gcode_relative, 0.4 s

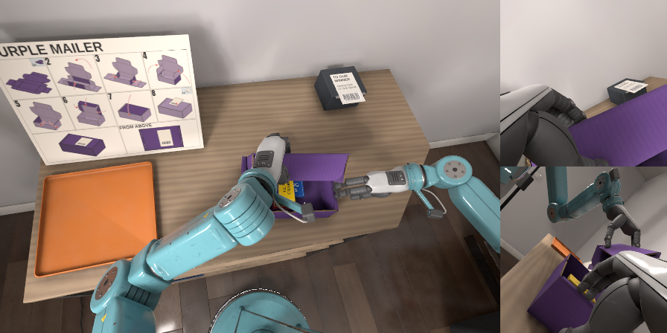R 448 -179 72, 3 51 -86, 4 86 51, 52, tips 15 13 124, 22 80 125, 4 80 125. L 496 1 183, 23 -46 -86, -96 4 -27, 42, tips 17 -15 124, 21 -72 125, 4 -73 125. Base. Camera 261 140 694, 40 -11 -91, -8 -99 8

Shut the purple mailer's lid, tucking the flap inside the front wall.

T1 G91 G1 X0.0 Y0.0 Z0.0 A0.0 B0.0 C0.0 S48.3
T2 G91 G1 X-37.5 Y0.6 Z-39.3 A4.8 B-21.3 C2.8 S23.6
T2 M100 (thumb) 0.4 -1.9 -1.0
T2 M100 (index) 0.0 3.3 -0.9
T2 M100 (middle) 0.0 2.8 -0.9
